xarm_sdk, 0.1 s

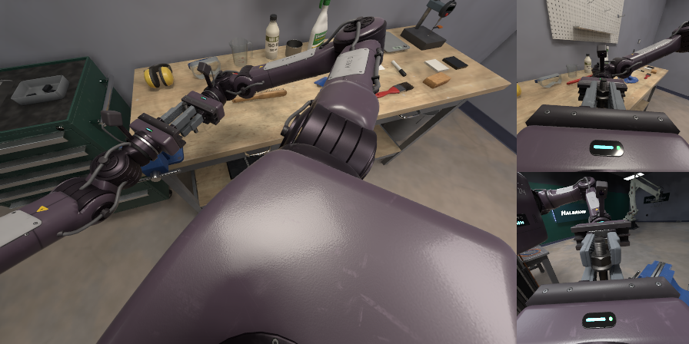R 419 -246 216, 3 100 0, 100 -3 0, 19. L 418 -287 250, -3 -100 0, -100 3 0, 21. Camera 86 -61 560, 23 -43 -87, -88 -47 0
right.set_servo_cartesian([419.0, -246.3, 215.8, -64.9, -89.8, -27.1])
right.set_gripper_position(149)
left.set_servo_cartesian([418.5, -286.9, 249.8, 24.3, -89.9, 63.8])
left.set_gripper_position(164)

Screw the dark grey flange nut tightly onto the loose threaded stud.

right.set_servo_cartesian([429.3, -253.3, 215.3, -70.2, -89.9, -21.8])
left.set_servo_cartesian([418.6, -287.5, 249.6, 5.2, -89.9, 82.9])
left.set_gripper_position(0)
